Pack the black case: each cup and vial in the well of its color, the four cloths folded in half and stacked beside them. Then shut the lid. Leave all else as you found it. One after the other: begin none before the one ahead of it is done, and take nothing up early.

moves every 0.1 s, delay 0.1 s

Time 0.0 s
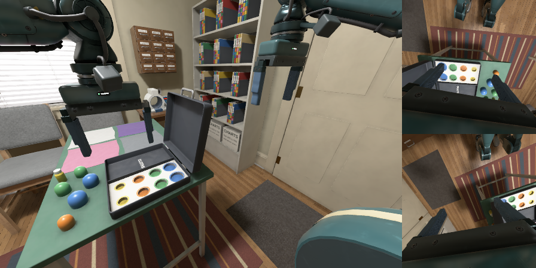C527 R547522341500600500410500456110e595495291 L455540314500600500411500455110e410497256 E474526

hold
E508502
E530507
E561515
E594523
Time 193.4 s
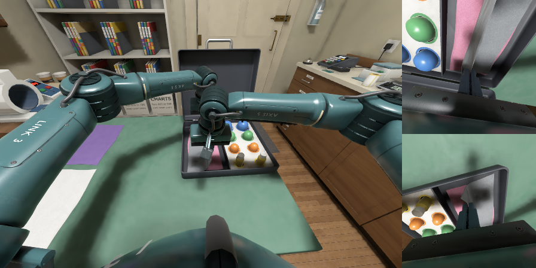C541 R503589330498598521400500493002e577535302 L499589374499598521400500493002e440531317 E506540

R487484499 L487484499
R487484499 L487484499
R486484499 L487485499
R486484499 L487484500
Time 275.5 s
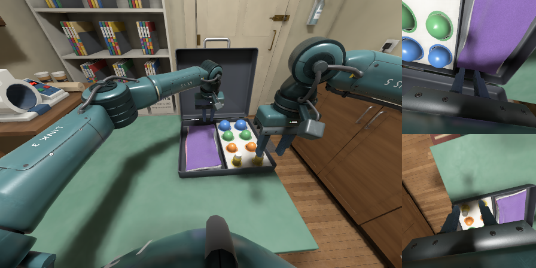C541 R546569309500600500400500493044e614527278 L506583378501598520400503491021e449534317 E506540

R532498490 L500469502504491491500
R532498490 L501472504505490488500
R533498490e519502470 L502473505505489487500
R532497491500499500500 L501473505505489487500
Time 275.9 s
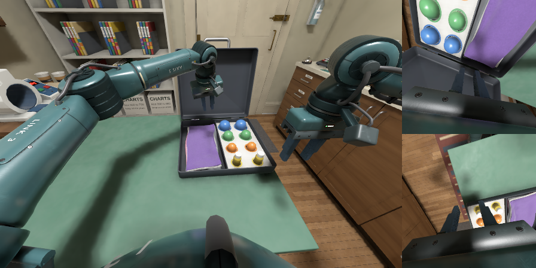C541 R560568305500600500400500493044e623529265 L506571379513595528405520478021e441530317 E506540

R532497491 L501473505505489487500
R532498490 L500473505505489487500
R532498490 L500473505505489487500
R532498491 L501473505505489487500
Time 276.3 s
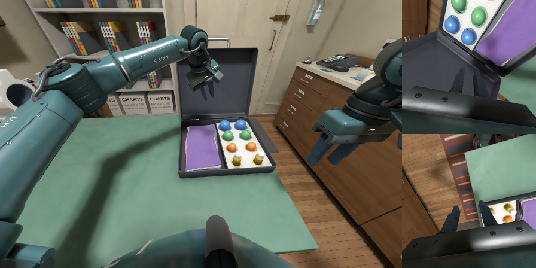C541 R574567301500600500400500492044e629532252 L506559381526589538415540465021e434528316 E506540

R529498492 L501472505506489487500
R525499492 L500472506506489488500
R519499494 L500472505505489487500
R514499496 L500473505505489487500
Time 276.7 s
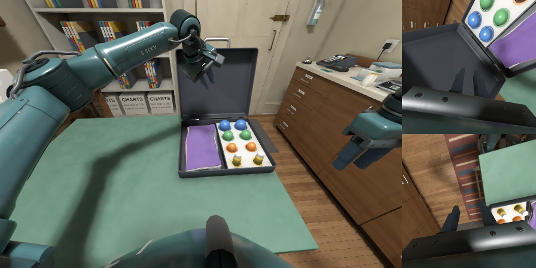C541 R585566298500600500400500492044e631535243 L506547384535579550431558456021e429525315 E506540

R508499498 L499472505505489487500
L499472506505489487500
L500472505506489487500
L499472505506489487500
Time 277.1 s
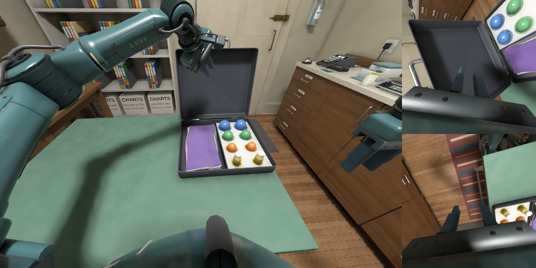C541 R587566297500600500400500493044e632535241 L506535386540567562452573452021e425523314 E506540

L499472505505489488500
L499472505505489488500
L500472505505489487500
L498472505505489487500
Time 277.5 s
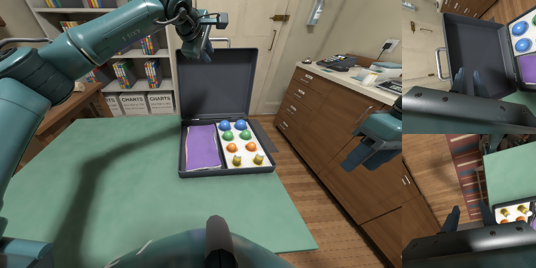C541 R587566297500600500400500493044e632535241 L506523388540555574475584452021e424521313 E506540

L498472505506489487500
L498472506506489487500
L501478511504491490500
L505487518503493492500
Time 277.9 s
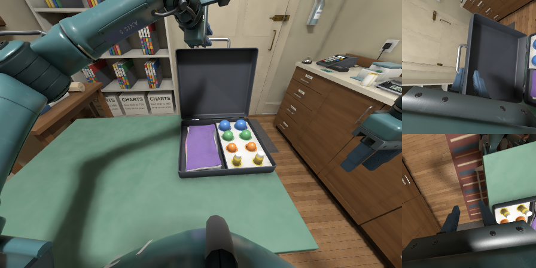C541 R587566297500600500400500493044e632535241 L505511391537542583497590456021e425519313 E506540

L509497525502496495500
L511505528
L510507525
L508505518
